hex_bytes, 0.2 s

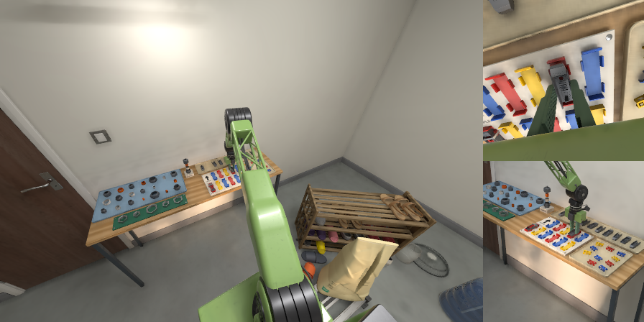R -84 903 1057, 0 100 0, 89 -1 45, 25. Base. Camera 930, 0 61 79, 100 0 0

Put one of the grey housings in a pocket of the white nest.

7FE7FF852800800800CD5800800800
